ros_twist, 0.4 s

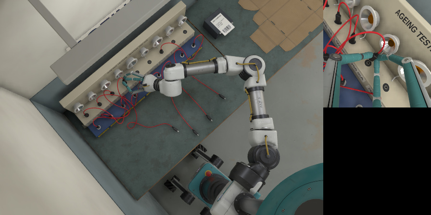R 783 -113 145, 79 31 -52, 38 -93 3, 4, tips 0 -17 197, 1 2 198, -5 2 200. Base. Camera 381 68 1525, 12 -13 -98, -76 -64 0

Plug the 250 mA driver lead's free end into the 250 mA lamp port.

twist: {linear: {x: 0.001, y: 0.003, z: -0.013}, angular: {x: -0.13, y: -0.06, z: 0.00}}
gripper: {position: 0.049}
thumb: {thumb_x: 0.000, thumb_y: 0.000, thumb_z: 0.000}
index: {index_x: 0.000, index_y: 0.000, index_z: 0.000}
middle: {middle_x: 0.000, middle_y: 0.000, middle_z: 0.000}
cmd_vel: {linear: {x: 0.000, y: 0.000}, angular: {z: 0.000}}
